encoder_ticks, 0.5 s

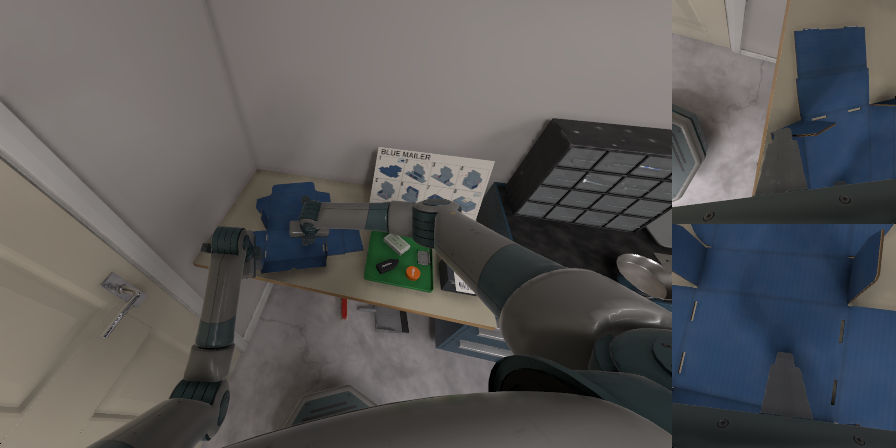R joints 59 14 -90 71 48 -58 72, 696 -15 18, 33 14 -94, -6 -98 -17, 0. L joints 16 2 -15 104 3 -101 101, 592 154 72, 30 -2 -95, 95 -7 30, 0. Torso joints 924. Base. Head -12 50. Camera 124 -16 795, 63 -13 -77, -21 -98 0
2714,2211,1028,2855,2596,1390,2862,0,2227,2071,1881,3233,2080,894,3198,0,924,0,0,2048,1912,2617

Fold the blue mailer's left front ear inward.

2707,2205,1026,2838,2597,1399,2855,0,2359,2049,1891,3038,2098,914,3184,0,922,0,0,2048,1912,2617
